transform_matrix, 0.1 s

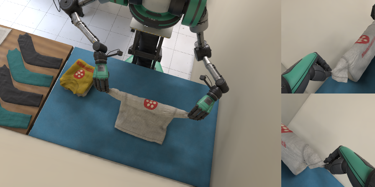R 561 -135 194, 57 21 -79, 75 27 61, 0, tips 14 43 124, 24 52 126, 5 48 124, -13 47 122, -28 49 109. L 572 332 192, 53 -30 -79, -69 40 -61, 0, tips 10 -41 125, 17 -51 125, 4 -53 127, -12 -47 122, -28 -48 109. Base. Camera 854 52 1031, -36 0 -93, -25 96 9
right matrix: -0.342 0.749 0.568 0.561 0.939 0.267 0.215 -0.135 0.009 0.607 -0.795 0.194; gripper: 0.000; thumb: 0.014 0.043 0.124; index: 0.024 0.052 0.126; middle: 0.005 0.048 0.124; ring: -0.013 0.047 0.122; little: -0.028 0.049 0.109
left matrix: -0.501 -0.686 0.527 0.572 -0.865 0.402 -0.300 0.332 -0.006 -0.607 -0.795 0.192; gripper: 0.000; thumb: 0.010 -0.041 0.125; index: 0.017 -0.051 0.125; middle: 0.004 -0.053 0.127; ring: -0.012 -0.047 0.122; little: -0.028 -0.048 0.109
base: 0.000 0.000 0.000

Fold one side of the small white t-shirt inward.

right matrix: -0.350 0.761 0.546 0.549 0.937 0.279 0.212 -0.135 0.009 0.586 -0.810 0.184; thumb: 0.018 0.072 0.110; index: 0.019 0.033 0.118; middle: 0.005 0.043 0.121; little: -0.027 0.049 0.109
left matrix: -0.509 -0.696 0.506 0.560 -0.861 0.413 -0.297 0.332 -0.003 -0.587 -0.810 0.182; thumb: 0.019 -0.072 0.110; index: 0.020 -0.035 0.119; middle: 0.005 -0.041 0.121; little: -0.028 -0.049 0.109
